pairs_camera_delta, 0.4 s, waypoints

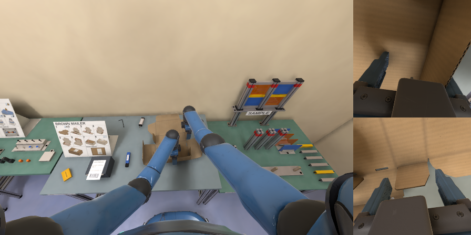R 78 110 980, 1 66 75, -14 -75 65, 86. L -19 267 897, 2 73 68, 14 68 -72, 86. Base. Camera 870, 0 -66 -75

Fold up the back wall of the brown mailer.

R: position x=+1 y=+15 z=+7 rotation rx=-0.2 ry=+0.0 rz=+0.0 | L: position x=-2 y=+7 z=+15 rotation rx=-2.3 ry=+0.3 rz=-0.1 grip=+3
